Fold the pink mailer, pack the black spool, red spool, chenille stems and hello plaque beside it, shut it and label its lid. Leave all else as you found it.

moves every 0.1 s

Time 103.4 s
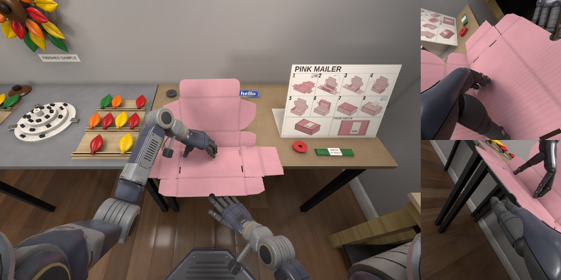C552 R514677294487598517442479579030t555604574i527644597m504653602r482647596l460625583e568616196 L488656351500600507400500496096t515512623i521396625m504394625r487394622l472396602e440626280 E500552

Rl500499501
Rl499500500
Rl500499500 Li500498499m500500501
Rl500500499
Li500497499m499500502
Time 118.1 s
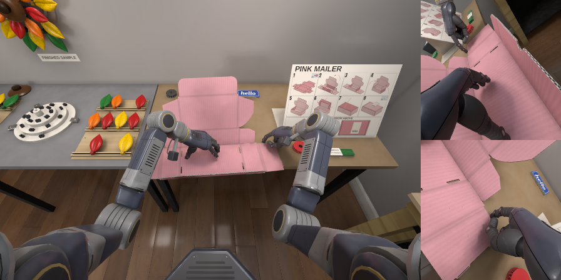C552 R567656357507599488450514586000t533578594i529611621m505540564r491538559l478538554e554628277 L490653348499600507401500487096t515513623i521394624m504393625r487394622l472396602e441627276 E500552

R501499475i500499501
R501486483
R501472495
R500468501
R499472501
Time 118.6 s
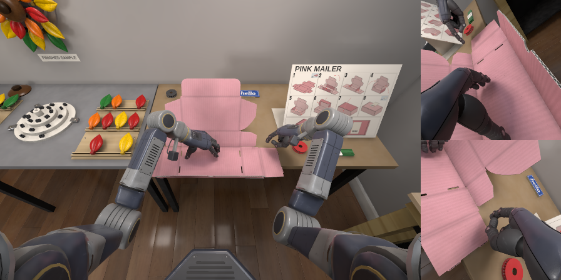C552 R568645352507599488450514586000t533578594i529610622m505540564r491538559l478538554e554628276 L490653348499600507401500487096t515513623i521394624m504393625r487394622l472396602e441627277 E500552

R499482500
hold
R500499499
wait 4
R500499499
hold
hold
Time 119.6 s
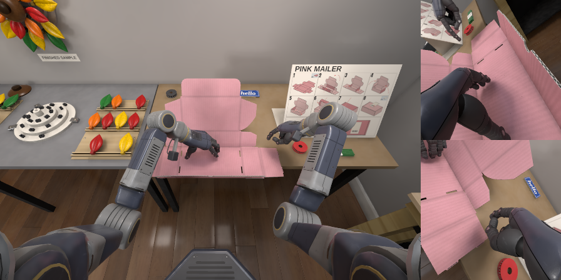C552 R568642353507599488450514585000t533578594i529610622m505540564r491538559l478538554e555627279 L490653348499600507401500487096t515513623i521394624m504393625r487394622l472396602e441627277 E500552

R495496484504500502500 L498502499500505500500
R490492469509500504500 L496504498500508500500
R486488457512500506500 L497505498500506500500
R484487451513499508500 L499507498
R483488448514499509500 L500507499
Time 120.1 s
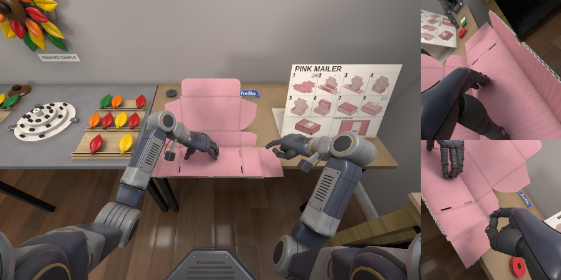C552 R561637334496600507449492586000t533578594i529610622m505540564r491538559l478538554e552634260 L489656348500600507400500495096t515513623i521394624m504394625r487394622l472396602e440627278 E500552

R484490448514500508500 L500507499
R486497448512501507500
R488506450510502507500 L499505499
R491517453508504506500e477472413
R494526459506504504500
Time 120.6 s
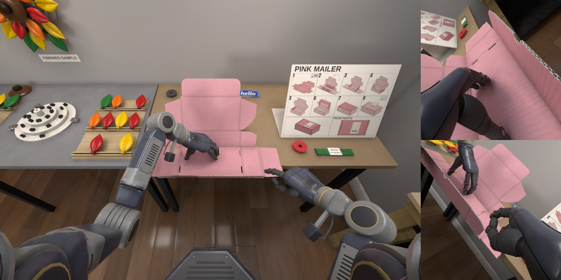C552 R555640308485595528455469584000t533578594i529610622m505540564r491538559l478538554e545629215 L489656348501600508400501495096t515513623i521394624m504394625r487394622l472396602e440627278 E500552

R497536475504503502500
R499542490502502501500 Lm500500501
R500538499
R500528502
R500514502
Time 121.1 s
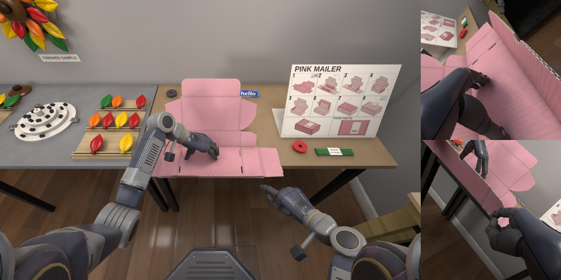C552 R554658304485594531458466584000t533578594i529610622m505540564r491538559l478538554e540620201 L489656348501600508400502495096t515513623i521394624m504393625r487394622l472396602e440627278 E500552

hold
Lm499500501
Lt500499500
R500500502
R499499513499498500500
R499497524499495500500 Lm499501501
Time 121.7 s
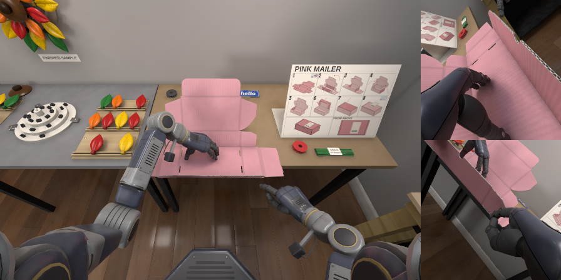C551 R554658307484594530457466584000t533578594i529610622m505540564r491538559l478538554e542622204 L489656349501600508400502495096t515512623i521394624m504393625r487394622l472396602e440627278 E500552

R503493529498490499500
R506491530497485498500
R504490528497483498500
R501491525498483498500i500501499
R498491522497483497500 Lm500501502
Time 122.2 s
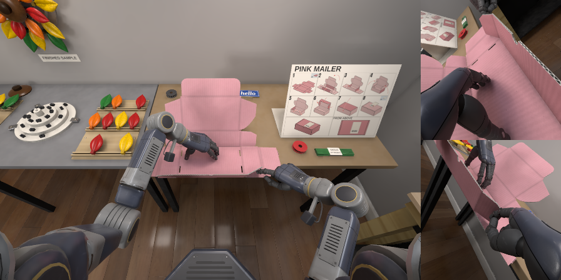C552 R555654322480596521435471570000t533578594i529608622m505540564r491538559l478538554e549634232 L489656348501600508400502495096t515512623i521394624m504393625r487394622l472396602e440627278 E500552

R496492520496483496500i500503499
R494492518496484495500 Lt500499500
R492493517496484494500i500503499
R490494516496484494500i500503499 Lt500500501
R488495514496484493500 Lt500501500m500501500
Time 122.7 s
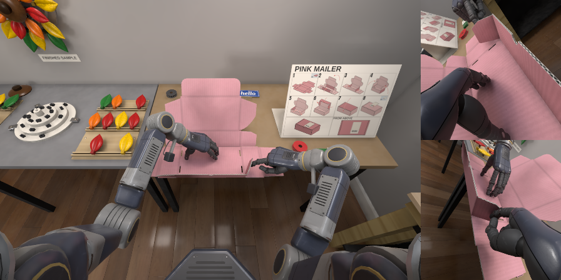C552 R552650331485599508414483548000t533578594i529609622m505540564r491538559l478538554e552635257 L489656348502600508400502495096t515512623i521394624m504394626r487394622l472396602e440627277 E500552

R486495512496485492500
R483494511496485491500i500502499
R479495508497486490500
R476497504497487489500
R475498497497489488500
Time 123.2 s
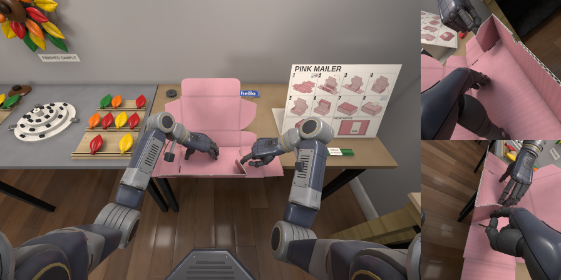C552 R542648336503600499403503522000t533578594i528610621m505540564r491538559l478538554e552631270 L489656348502600508400502495096t515512623i521394624m504394625r487394622l472396602e440627277 E500552

R475499491498492488500
R480501487498495489500i501501499
R486502486498497491500
R493502491499498495500
Ri501500500
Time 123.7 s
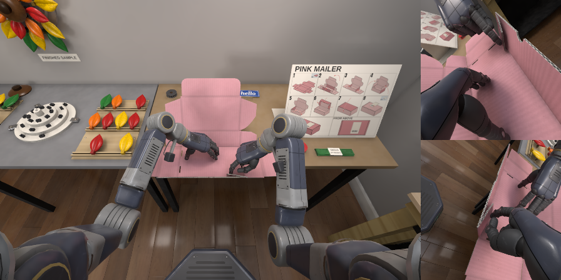C552 R534648331521598497403521512000t533578594i529611620m505540564r491538559l478538554e550632268 L490656348501600508400502495096t515512623i521394624m504393625r487394622l472396602e440627277 E500552

R500500499
Lt500500499
Ri500499501
Lt500499499
Lt500500501
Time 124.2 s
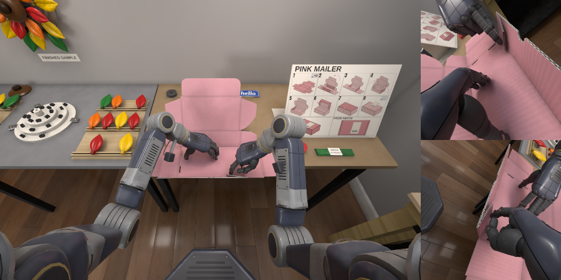C552 R534648330521598497403521512000t533578594i529611621m505540564r491538559l478538554e550632268 L490656348502600508400502495096t515512622i521394624m504393625r487394622l472396602e440627277 E500552

Ri501499500
hold
R503498503500500501500
R511495512501501503500 Lm500502501
R521494517501502506500
